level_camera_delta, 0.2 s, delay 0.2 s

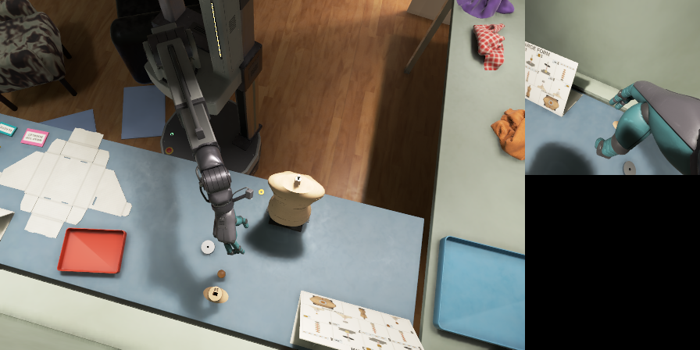R -62 1100 190, 39 92 -11, -22 -2 -98, 68, tips 15 6 122, 24 89 123, 6 90 123, -9 31 78, -18 32 70. Base. Camera 2178, 0 94 34, 100 0 0

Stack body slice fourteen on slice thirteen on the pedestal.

R466582455500502499501t500500500r500500500l501500500 B500500500
